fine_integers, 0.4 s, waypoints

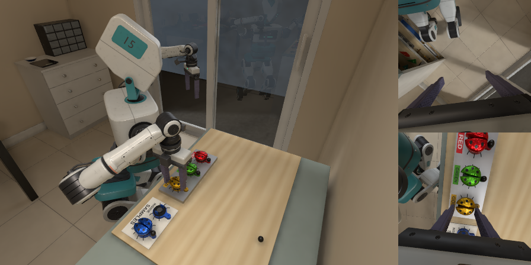R 98 -422 55, 0 0 -100, 57 -82 0, 62. L 440 201 89, 0 0 -100, 0 100 0, 128. Base. Camera -49 -956 672, 34 74 -58, 91 -42 -1
9810,-42176,5490,29994,9344,80,6193,43985,20062,8870,1,-31411,6,12800,0,0,0

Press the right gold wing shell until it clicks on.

9544,-42520,7453,29996,9341,86,6193,43987,20051,8875,-1,-31414,2,12800,0,5,-4
